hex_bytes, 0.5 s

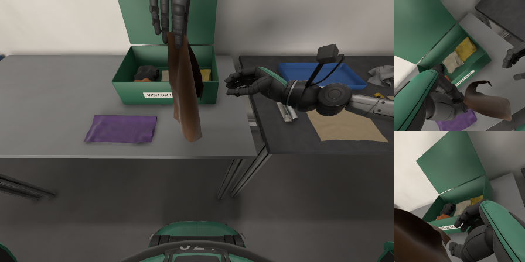R 94 262 347, -94 34 5, 4 -2 100, 27, tips 15 26 124, 21 68 125, 4 68 125, -13 69 121, -27 71 109. L -35 132 326, -6 97 -24, -3 -24 -97, 0, tips 15 -39 126, 20 -51 126, 5 -48 125, -13 -47 122, -27 -48 109. Base. Head 0 46. Camera 474, 0 81 59, 100 0 0

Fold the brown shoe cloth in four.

8107F18815FF88B8A6B7480080080080080080080080080080080080080080080080D7DD7F77E08DB464FFF800800800800800800800800800800800800800800800800800800800800
